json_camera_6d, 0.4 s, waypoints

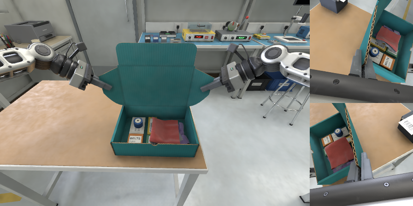R 190 -58 503, -72 33 60, 33 -60 73, 3. L -181 -65 510, 73 35 58, 29 62 -73, 3. Base. Head 0 40. Camera 473, 0 -77 -64
{"right": {"position": [0.190, -0.058, 0.503], "rotation": [-0.605, -0.725, -0.329, 0.330, -0.604, 0.725], "gripper": 0.003}, "left": {"position": [-0.181, -0.065, 0.510], "rotation": [0.615, -0.706, -0.352, 0.289, 0.617, -0.732], "gripper": 0.003}, "base": [0.000, 0.000, 0.000], "head": [-0.001, 0.699]}

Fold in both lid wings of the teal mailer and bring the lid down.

{"right": {"position": [0.185, -0.052, 0.497], "rotation": [-0.548, -0.803, -0.234, 0.517, -0.545, 0.660], "gripper": 0.005}, "left": {"position": [-0.177, -0.059, 0.502], "rotation": [0.563, -0.784, -0.260, 0.480, 0.567, -0.670], "gripper": 0.005}, "base": [0.000, 0.000, 0.000], "head": [-0.004, 0.699]}
